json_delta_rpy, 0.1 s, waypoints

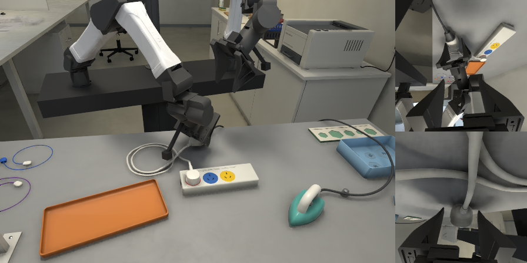R 391 38 21, -33 61 -72, -87 -49 -1, 75. L 397 118 212, 16 -68 -72, 97 24 -1, 75. Camera 988 -211 505, -76 31 -57, 35 93 4

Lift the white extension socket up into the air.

{"right": {"position": {"x": 0.1, "y": 0.0, "z": 0.2}, "rotation": {"roll": -0.5, "pitch": 0.2, "yaw": 0.1}, "grip": 0.94}, "left": {"position": {"x": 0.1, "y": 0.9, "z": 0.0}, "rotation": {"roll": 0.3, "pitch": 0.1, "yaw": 0.5}}}
